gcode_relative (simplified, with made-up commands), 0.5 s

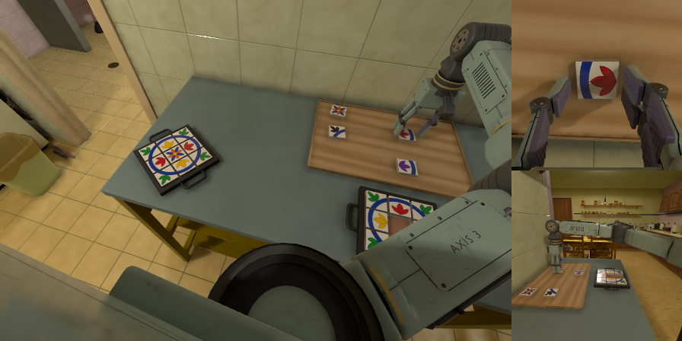R 834 -240 41, 0 0 -100, -14 99 0, 58. Base. Head 20 55. Camera 224 25 511, 54 20 -82, 35 -94 0

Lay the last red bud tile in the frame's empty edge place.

G91 G1 X0.2 Y-0.2 Z-6.9 A0.0 B0.0 C0.0 S37.5
